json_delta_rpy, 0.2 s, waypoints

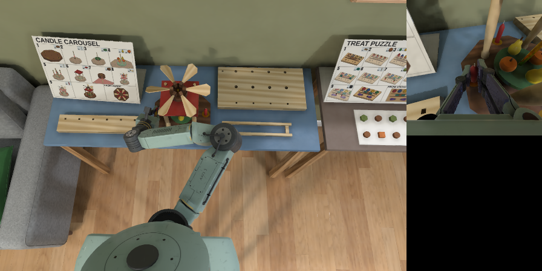R 747 109 62, 79 -22 -57, -26 -97 1, 12. Base. Camera 215 -109 1236, 33 1 -94, 2 -100 0

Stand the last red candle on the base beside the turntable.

{"arm": {"position": {"x": 0.0, "y": 0.0, "z": -2.0}, "rotation": {"roll": 0.1, "pitch": 0.0, "yaw": 0.1}, "grip": 0.24}, "base": {"forward": 0.0, "left": -0.4, "turn_left": 0.0}}
